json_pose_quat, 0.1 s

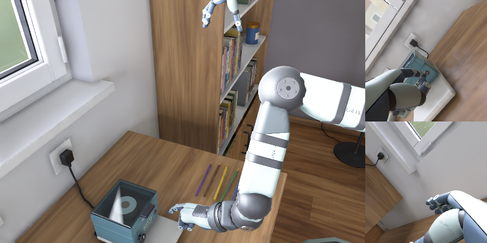R 570 7 1222, 0 0 -100, 100 0 0, 81, tips 13 -10 103, 18 89 104, 3 90 105, -11 90 102. L 521 366 814, 32 1 -95, -95 0 -32, 0, tips 28 -66 80, 25 -95 100, 5 -33 54, -8 -32 49. Camera 304 838 1498, 35 -75 -56, -91 -42 -2
{"right": {"position": [0.570, 0.007, 1.222], "rotation": [0.000, 0.707, 0.708, -0.002], "gripper": 0.081, "thumb": [0.013, -0.010, 0.103], "index": [0.018, 0.089, 0.104], "middle": [0.003, 0.090, 0.105], "ring": [-0.011, 0.090, 0.102]}, "left": {"position": [0.521, 0.366, 0.814], "rotation": [0.118, -0.698, 0.698, -0.109], "gripper": 0.000, "thumb": [0.028, -0.066, 0.080], "index": [0.025, -0.095, 0.100], "middle": [0.005, -0.033, 0.054], "ring": [-0.008, -0.032, 0.049]}}

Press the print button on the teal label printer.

{"right": {"position": [0.569, 0.007, 1.222], "rotation": [0.000, 0.707, 0.708, -0.001]}, "left": {"position": [0.489, 0.364, 0.850], "rotation": [0.089, -0.702, 0.701, -0.085], "index": [0.025, -0.093, 0.102], "ring": [-0.008, -0.031, 0.050]}}
